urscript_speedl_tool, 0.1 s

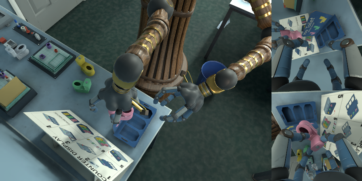R -73 749 318, -23 97 -2, -97 -23 -12, 91, tips 0 -45 175, 31 1 177, 0 66 184, -31 0 177. L 142 837 351, -79 57 -23, 14 53 84, 86, tips 0 53 179, 53 0 179, 0 -53 179, -53 0 179. Camera 1007, 2 88 47, 100 -2 0

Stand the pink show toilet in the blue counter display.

speedl(in_tool([0.017, -0.045, 0.002, 0.02, -0.13, 0.70]), a=5) # right
rq_move(136) # right
set_thumb([0.000, 0.000, 0.000]) # right
set_index([0.000, 0.000, 0.000]) # right
set_middle([0.000, 0.000, 0.000]) # right
set_ring([0.000, 0.000, 0.000]) # right
speedl(in_tool([0.000, 0.000, 0.000, 0.00, 0.00, 0.00]), a=5) # left
rq_move(143) # left
set_thumb([0.000, 0.000, 0.000]) # left
set_index([0.000, 0.000, 0.000]) # left
set_middle([0.000, 0.000, 0.000]) # left
set_ring([0.000, 0.000, 0.000]) # left
